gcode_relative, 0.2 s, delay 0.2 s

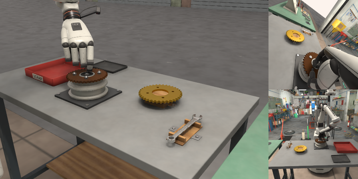R 587 45 83, 2 -1 -100, -44 -90 0, 8, tips 24 45 154, 25 88 157, 9 61 105, -14 57 93, -30 56 85. Base. Camera 18 -751 409, 66 64 -39, 69 -73 -1

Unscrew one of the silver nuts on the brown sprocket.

G91 G1 X0.8 Y1.6 Z-0.1 A0.0 B0.0 C-23.1 S7.9
